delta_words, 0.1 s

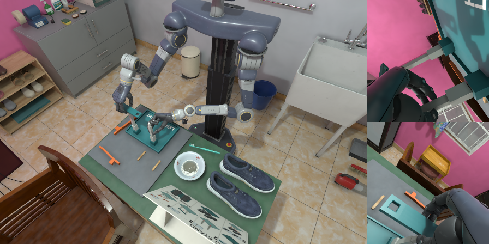R -327 773 679, 0 100 0, -58 0 -82, 27, tips 14 25 124, 23 67 125, 6 67 125, -10 43 56, -22 42 51. L -217 905 623, -59 21 -78, 80 3 -60, 13, tips 14 -30 125, 25 -58 126, 6 -59 125, -10 -43 56, -22 -42 51. Base. Camera 1039, -4 80 60, 100 5 0

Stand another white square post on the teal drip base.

R right 37 down 17 near 19 tipaway 0 close 15t501516496i499493498m499491497r500500500l501499500 L right 2 up 1 away 2 open 12t501507500i501489499m500492500r500501502l500501501 B500500500
